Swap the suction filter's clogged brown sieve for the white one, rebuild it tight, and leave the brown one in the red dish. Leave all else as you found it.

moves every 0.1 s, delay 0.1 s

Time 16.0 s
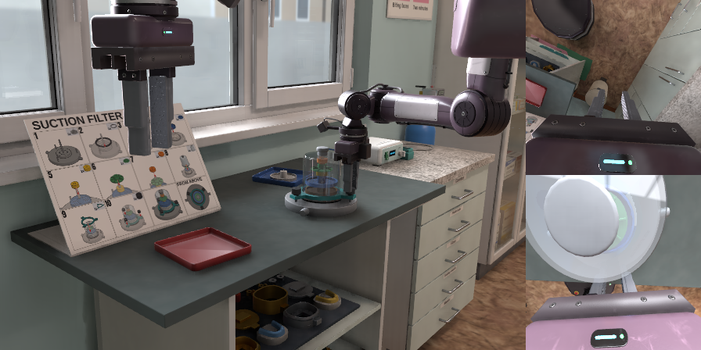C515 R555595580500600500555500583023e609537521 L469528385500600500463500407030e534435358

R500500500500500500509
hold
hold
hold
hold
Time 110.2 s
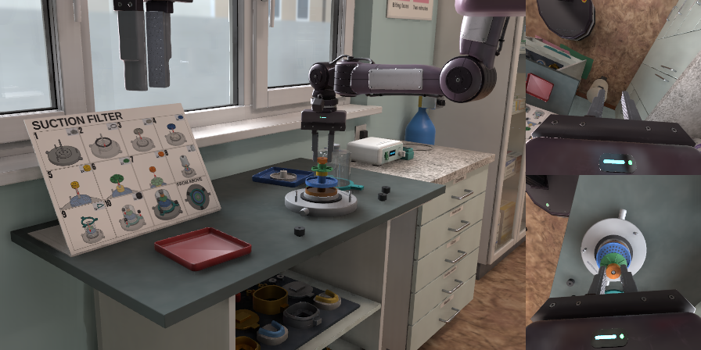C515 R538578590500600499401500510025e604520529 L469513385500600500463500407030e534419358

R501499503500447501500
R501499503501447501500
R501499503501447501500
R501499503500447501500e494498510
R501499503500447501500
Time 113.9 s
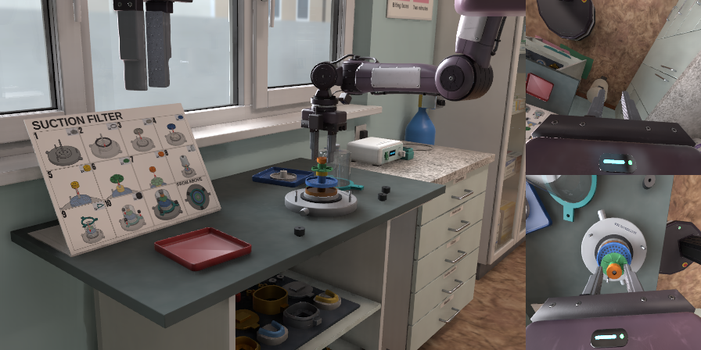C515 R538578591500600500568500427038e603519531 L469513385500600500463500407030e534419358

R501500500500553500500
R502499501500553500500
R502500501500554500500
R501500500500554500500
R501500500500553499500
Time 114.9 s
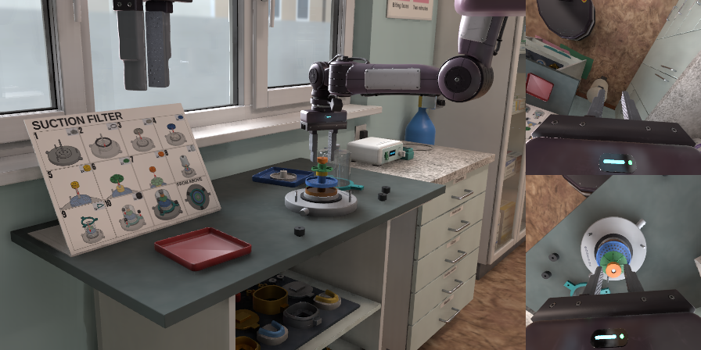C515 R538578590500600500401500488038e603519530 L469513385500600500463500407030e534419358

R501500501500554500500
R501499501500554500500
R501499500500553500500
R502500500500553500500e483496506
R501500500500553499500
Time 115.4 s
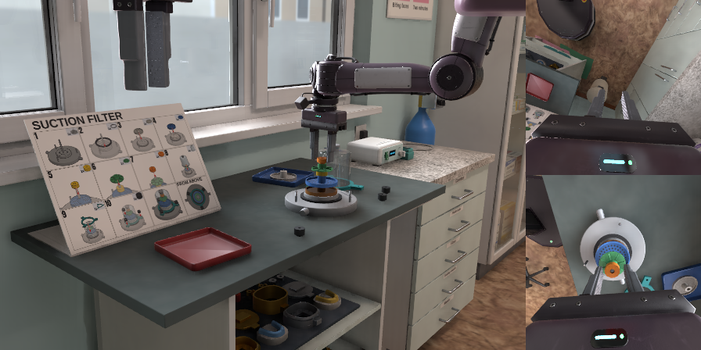C515 R538578591500600500432500573038e599519532 L469513385500600500463500407030e534419358

R501500500500553499500e488497504
R502500501500554500500e496499501
R502499500500554500500e499499500
R501499500500554500500e499499501
R501500501500554500500e498499501
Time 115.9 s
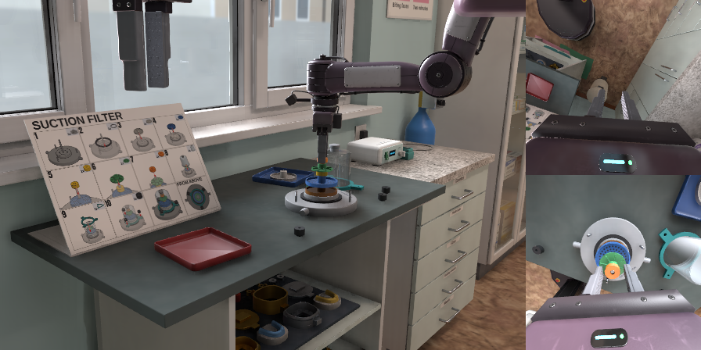C515 R538578590500600500529500596038e595518533 L469513385500600500463500407030e534419358

R501500501500541500500e498500501
R501499501500519500500
hold
hold
hold
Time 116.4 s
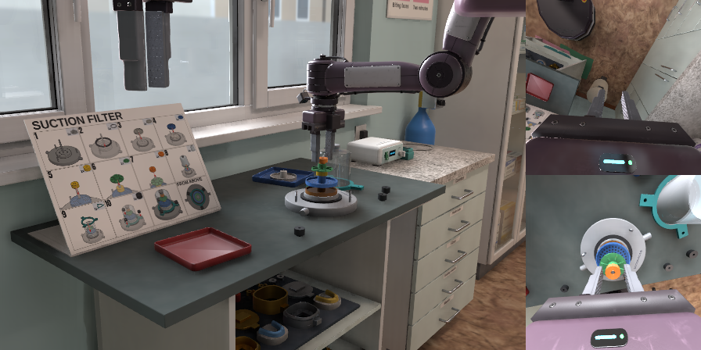C515 R538578591500600500577500563038e595518534 L469513385500600500463500407030e534420358

R502500500500500500478
hold
hold
hold
hold
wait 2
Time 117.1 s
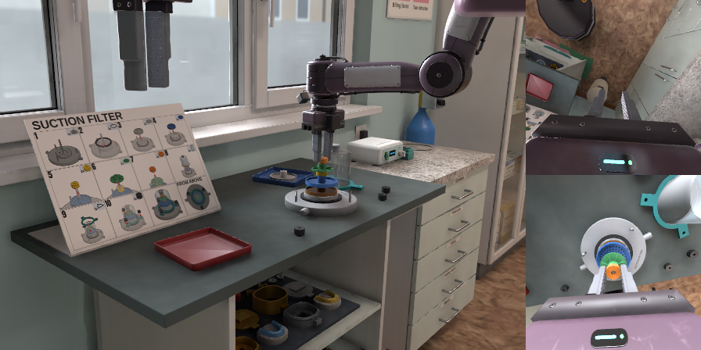C515 R538578590500600500577500563025e595518533 L469513385500600500463500407030e534420358

hold
R502499501500488500500
R502499502500467500500
R502499502500454500500
R502499502500450500500
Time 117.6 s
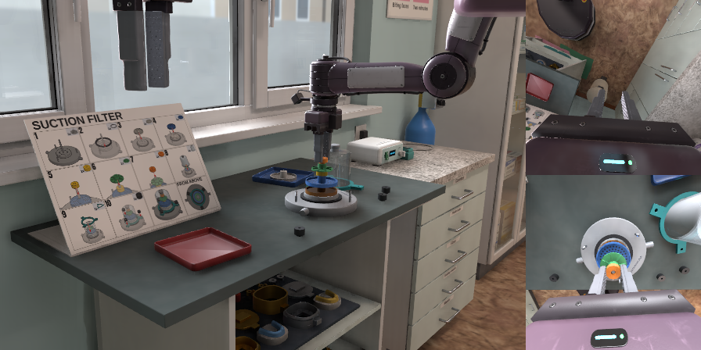C515 R538578590500600500545500589025e597518533 L469513385500600500463500407030e534420357

R502499502500449500500
R502499502500448501500
R502499502500448501500
R502499503500449500500
R502499503500449500500
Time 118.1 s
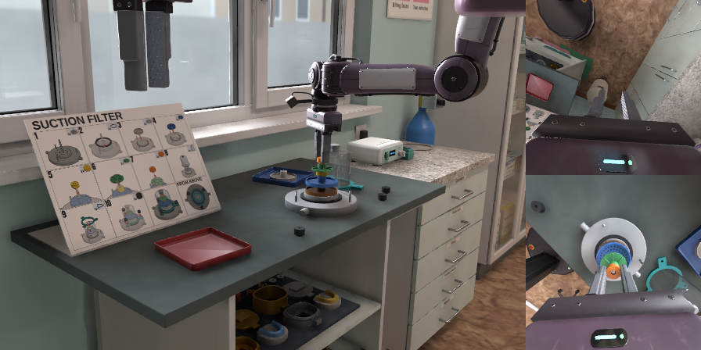C515 R538578590500600500459500591025e602519531 L469513385500600500463500407030e534419358

R502499503500449500500
R502499503500449501500
R502499503500449501500
R502499503500449500500
R501499504501449500500
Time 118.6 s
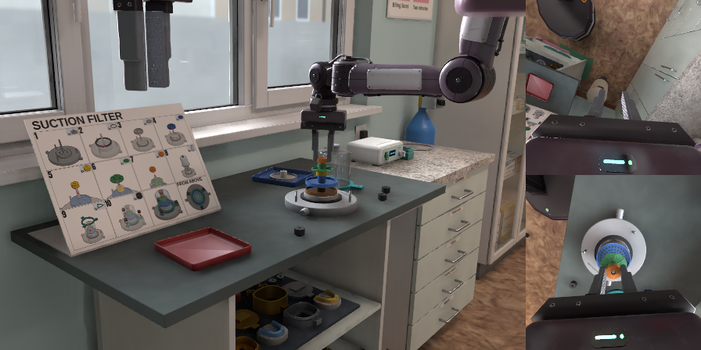C515 R538578590500600499401500517025e604520529 L469513385500600500463500407030e534419358

R501499504501448501500
R501499504500448501500
R501499504500449501500
R501499504501449501500
R500499503501449501500
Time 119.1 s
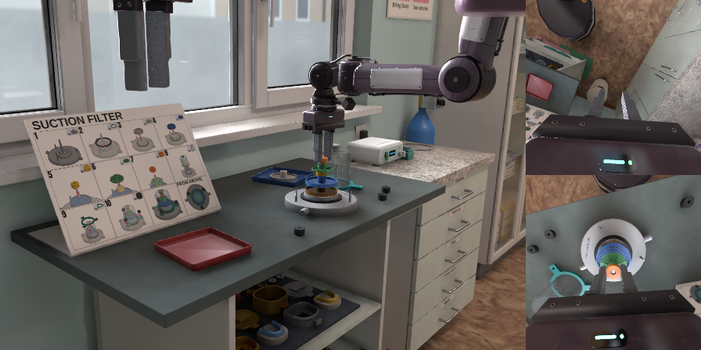C515 R538578590501600499432500427025e604520529 L469513385500600500463500407030e534419358

R500499503500449501500
R500499503500449501500
R500499503500449501500e493497511
R500499503500449501500
R500499503500448501500
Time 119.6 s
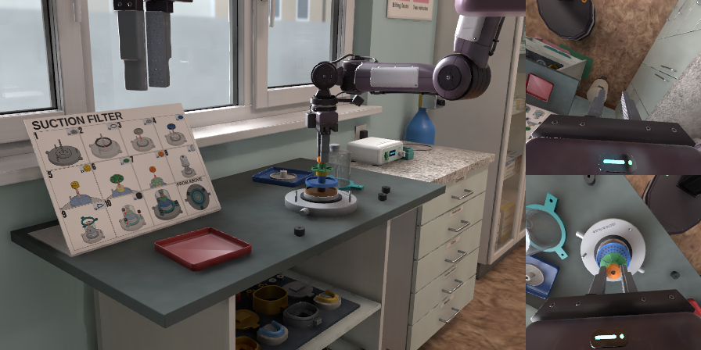C515 R538578590501600500522500402025e602519532 L469513385500600500463500407030e534419358

R500499502500448501500
R500499502500449501500
R500499502499449501500
R500499502499449501500e496497509
R500499502500448501500e500499504
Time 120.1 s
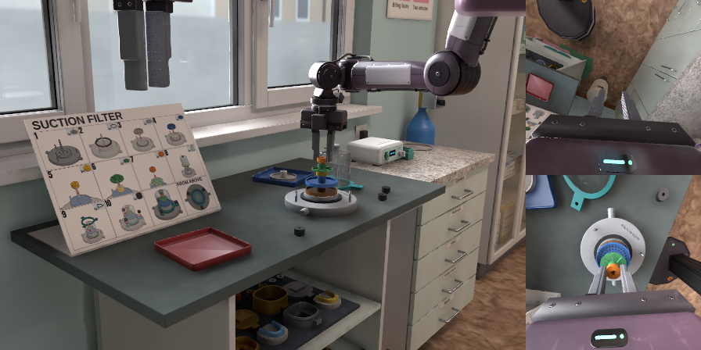C515 R538578590501600500596499474025e599517539 L469512385500600500463500407030e534419358

R501499502500449501500e500500502
R501499502500449501500e500500502
R501499501500449501500e500500502
R501499501500461501500e500500502
R501499502500481501500
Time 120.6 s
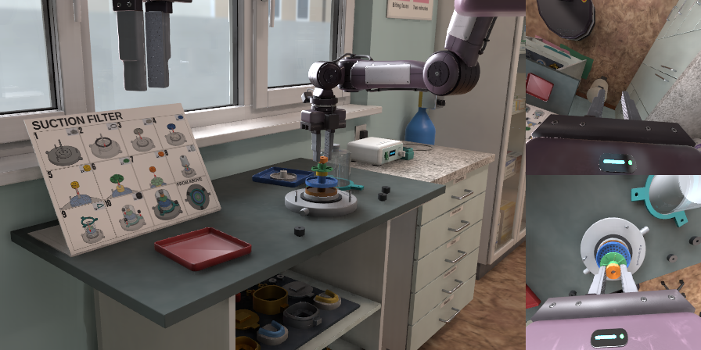C515 R538578590501600500583499556025e599518539 L469513385500600500463500407030e534419358

hold
hold
hold
R501499502500501501515
R501499502500501501513
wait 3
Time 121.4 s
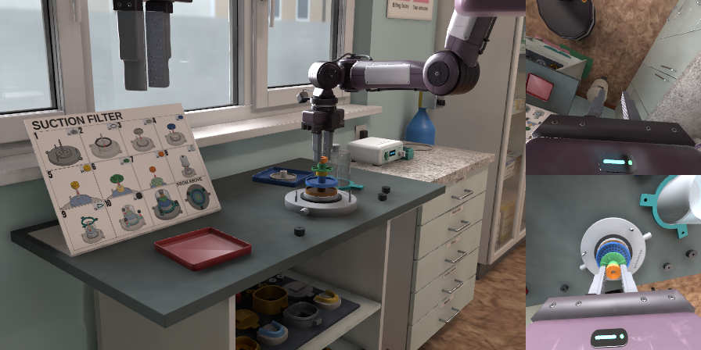C515 R538577590500600500577500563036e599518539 L469513385500600500463500407030e534419358

R502500500
R502500499500512500500
R501499499500534500500
R501499500500550500500
R501500500500554500500
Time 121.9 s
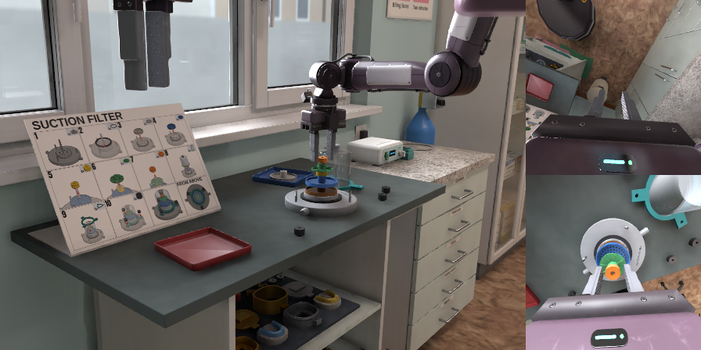C515 R538577591500600500595500533038e600518536 L469513385500600500463500407030e534419358

R502500500500553500500
R502499501500553500500
R501500501500554500500
R501500500500554500500
R501499500501553500500
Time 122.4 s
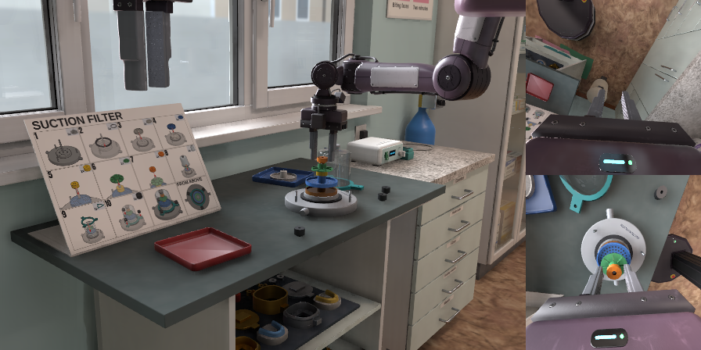C515 R538577591500600500582500442038e603519532 L469513385500600500463500407030e534419358

R502500500500553500500
R501500501500553500500
R501500501500554499500
R502500501500554499500
R502500500500553500500
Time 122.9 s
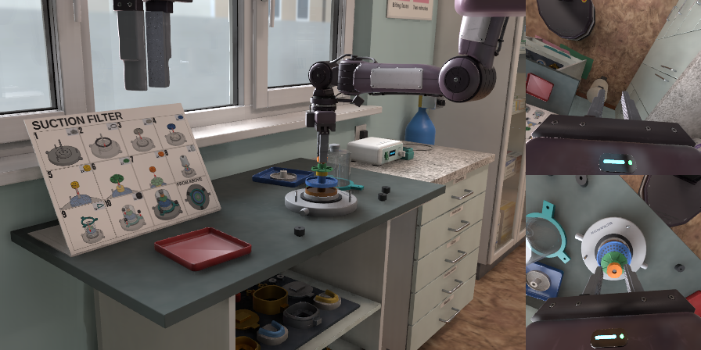C515 R538577591501600500480500402038e604520529 L469513385500600500463500407030e534419358

R501499500500553500500
R501499500500553500500
R501500501501554500500
R501500501500554500500
R501500501500553500500
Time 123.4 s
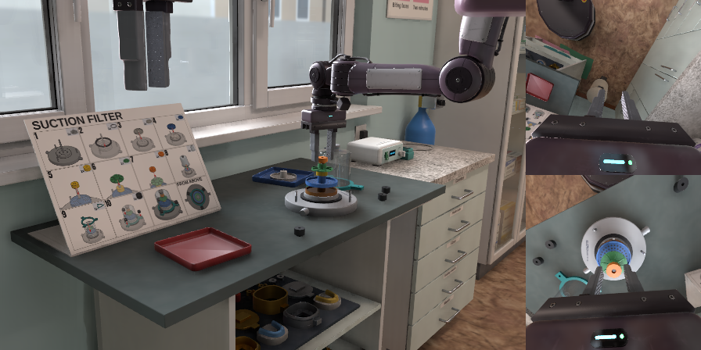C515 R538577590500600500409500458038e604520530 L469513385500600500463500407030e534419358

R501499500500553500500
R501499500500554500500
R501500500500554500500
R501500501500553500500
R502500501500553500500e483495507
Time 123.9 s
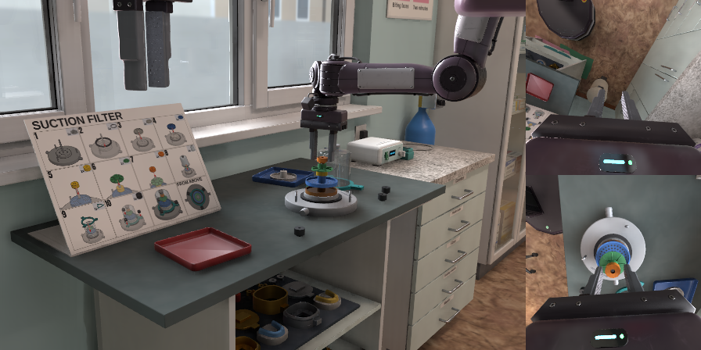C515 R538577590500600500418500558038e600519531 L469513385500600500463500407030e534419358

R501499500500553500500
R501499500499554499500e488497505
R501500500499554499500e496498503
R502500501500554500500e498500501
R502499501501553500500e499500500
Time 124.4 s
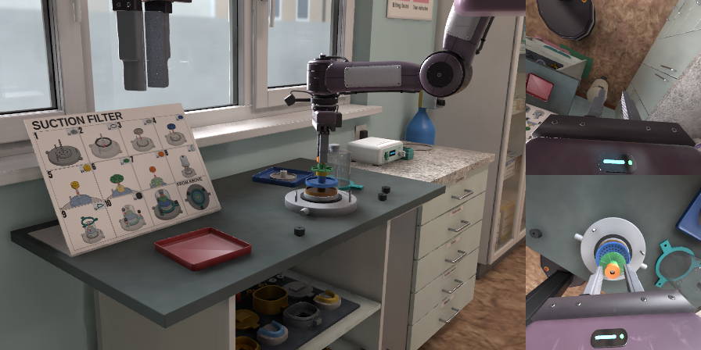C515 R538578590500600500519500598038e595518534 L469513385500600500463500407030e534420357

R501499501500553500500e499499500
R501500500500542500500
R501500500500520500500e498500500
hold
hold
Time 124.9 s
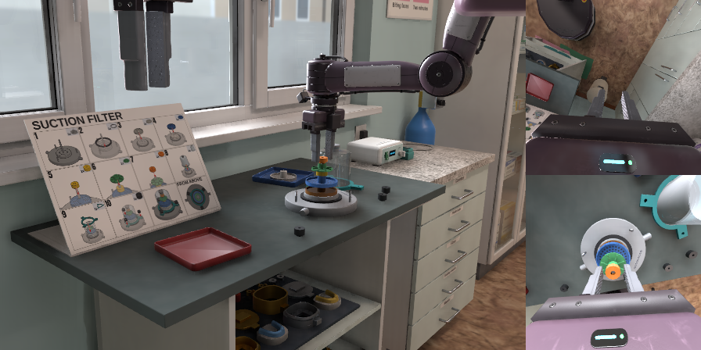C515 R538577590500600500578500563038e595518534 L469513385500600500463500407030e534419358

hold
R502500500500500500478
hold
hold
hold
R501499501
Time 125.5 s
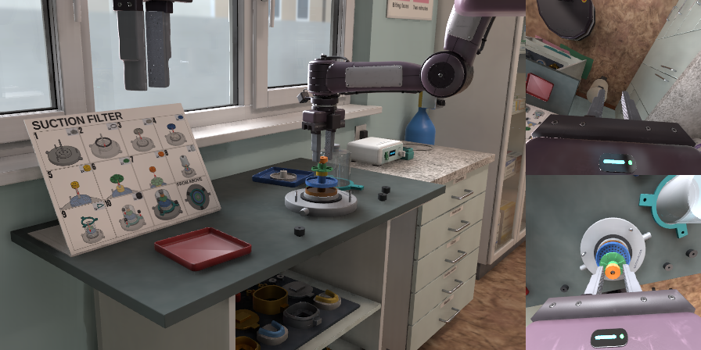C515 R538578590500600500578500563027e595518534 L469513385500600500463500407030e534419358

hold
R502499502500488500500
R502499502500466500500
R502499502500452500500
R502499502500449500500
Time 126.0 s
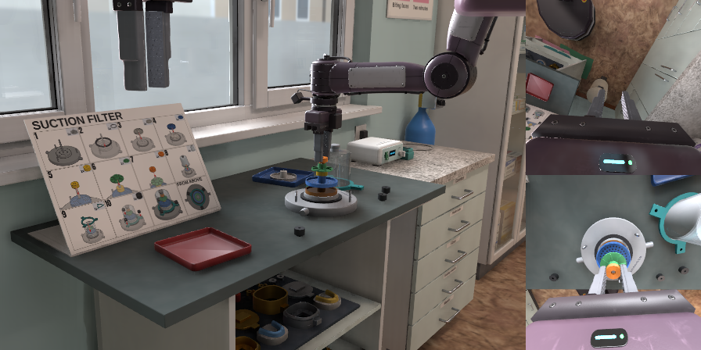C515 R538577590500600500552500585025e597518533 L469513385500600500463500407030e534419357

R502499502500448501500
R502499502500448501500
R502499502500448500500
R502499503500448500500
R502499503500448500500
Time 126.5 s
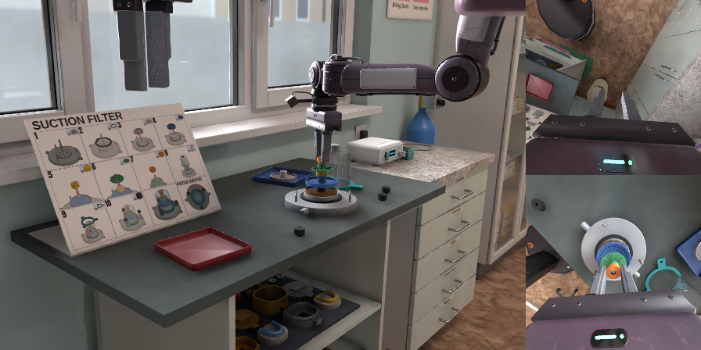C515 R538577590500600500457500590025e602519531 L469513385500600500463500407030e534419358

R502499503500447500500
R502499503500447500500
R502499503500448500500
R502499503500448500500
R501499504500448500500
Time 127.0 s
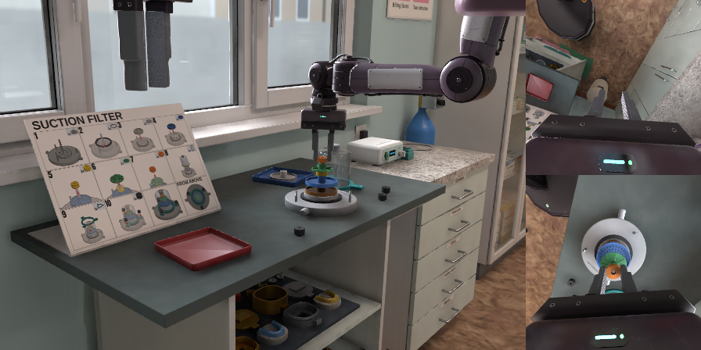C515 R538577590500600500401500512025e605520529 L469513385500600500463500407030e534419358

R501499504500448500500
R501499504500448501500
R501499504500448501500
R501499503500448501500
R500499503500448501500
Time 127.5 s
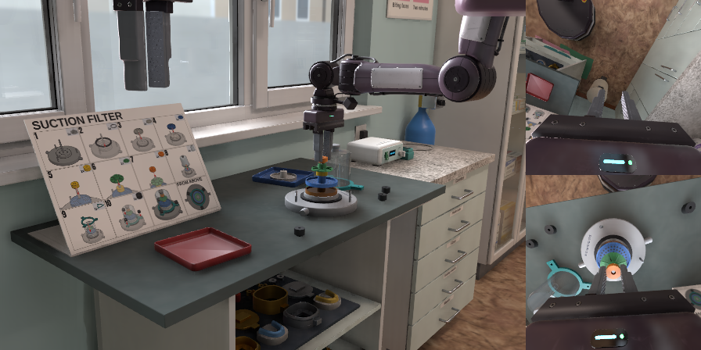C515 R538577590501600499436500423025e604520529 L469513385500600500463500407030e534419358

R500499503500447501500
R500499503500448501500
R500499503500448501500
R500499503500447501500e492497513
R500499502500448501500
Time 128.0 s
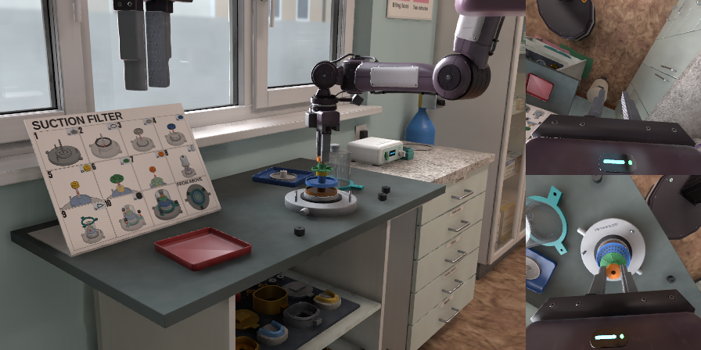C515 R538577590501600500541500409025e601519534 L469513385500600500463500407030e534419358

R500499502500448501500
R500499502500448501500
R500499502500448501500e496497511
R500499502500447501500e498499505
R501499502500447501500e499499502
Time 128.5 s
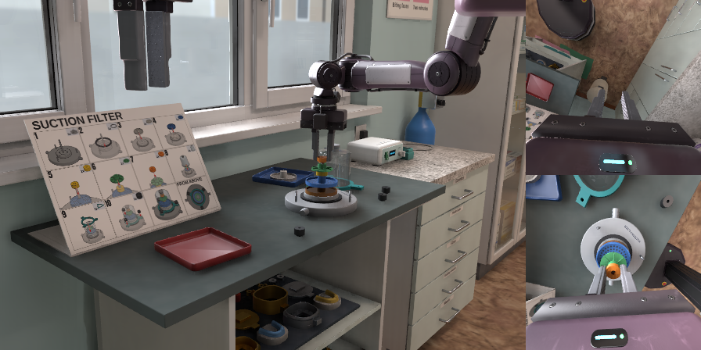C515 R538577590501600500597500475025e599518538 L469513385500600500463500407030e534419358

R501499502500448501500e499499501
R501498502500448500500e498499501
R501498502500448500500e498499501
R501497502500448501500e498499500
R501497502500448501500e497499501
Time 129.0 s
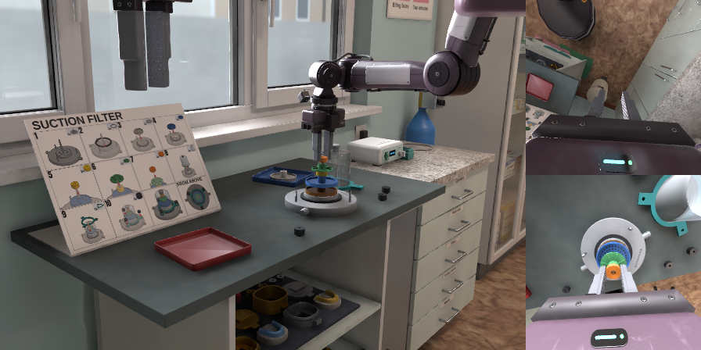C515 R538577590500600500566500575025e599518538 L469513385500600500463500407030e534419358

R501497501500460500500
R502498502500481500500
hold
hold
R501487501e492500488
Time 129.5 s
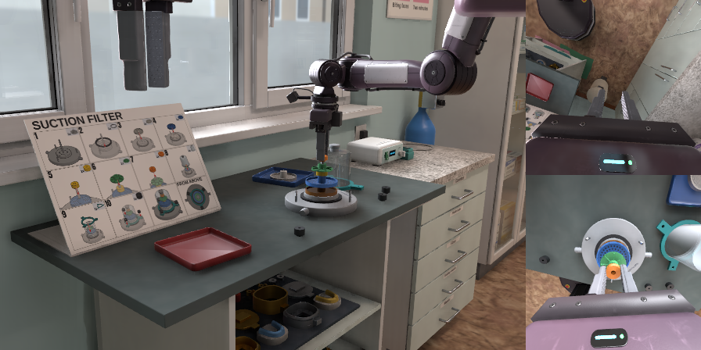C515 R538576590500600500534500594025e598517539 L469513385500600500463500407030e534420358

R501476500501502500500e483499477
R501478494500509500500e486500478
R502490485500518499500e497502481
R501504476500530499500e515505486
R500518469500540500500e530507491
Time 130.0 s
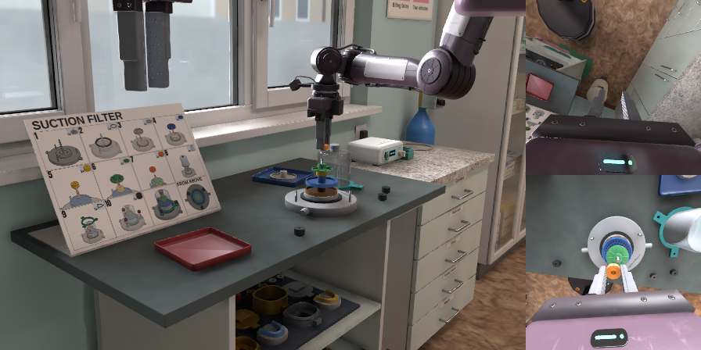C515 R537570584500600500559500581025e595518526 L469513385500600500463500407030e534419358

R500526465500546500500
R500530461500550500500
R500531460500551501500
R500532460500551501500
R499533462500549500500
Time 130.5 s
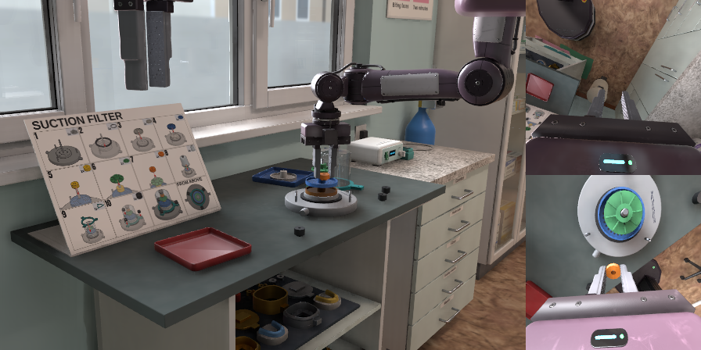C515 R537585565500600500600500509025e612521525 L469513385500600500463500407030e534419358

R500534465500545500500
R500536475500533501500
R501536485500521501500
R501528493500510500500
R501518498
